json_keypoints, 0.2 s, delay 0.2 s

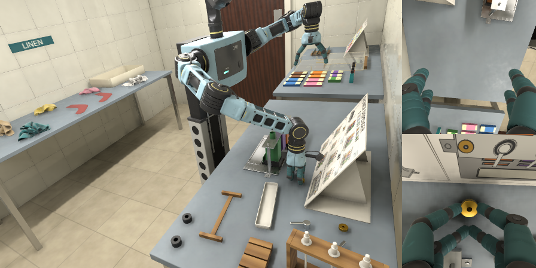R 537 -179 16, 0 0 -100, 30 -95 0, 17, tips 19 -16 129, 19 17 130, -19 5 126, -19 -5 126. L 378 278 348, 0 0 -100, -93 -36 0, 112, tips 19 66 131, 19 -67 131, -19 -66 131, -19 66 131. Base. Camera 911 -934 686, -68 57 -46, 70 69 -17
{"right": {"points": [536.6, -178.3, 136.3, 531.2, -160.9, 16.2, 542.4, -196.4, 16.3], "thumb": [18.6, -16.2, 129.3], "index": [18.6, 17.2, 130.4], "middle": [-18.6, 5.0, 126.5], "ring": [-18.6, -5.3, 126.4]}, "left": {"points": [377.8, 277.7, 467.6, 316.6, 254.4, 347.4, 439.6, 301.6, 347.8], "thumb": [18.6, 66.2, 131.1], "index": [18.6, -66.6, 130.6], "middle": [-18.6, -65.9, 130.7], "ring": [-18.6, 65.8, 131.0]}, "base": [0.0, 0.0, 0.000]}

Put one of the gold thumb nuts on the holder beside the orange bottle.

{"right": {"points": [535.5, -177.0, 160.8, 532.3, -166.7, 40.7, 539.1, -188.2, 40.8], "thumb": [18.6, -2.0, 124.3], "index": [18.6, -7.3, 119.4], "middle": [-18.6, -6.8, 120.2], "ring": [-18.6, 6.6, 120.4]}, "left": {"points": [378.0, 277.5, 467.6, 316.9, 254.3, 347.4, 439.6, 301.3, 347.8], "thumb": [18.6, 66.2, 130.7], "index": [18.6, -66.5, 130.6], "middle": [-18.6, -65.8, 130.8], "ring": [-18.6, 65.1, 131.3]}, "base": [0.0, -0.1, 0.000]}
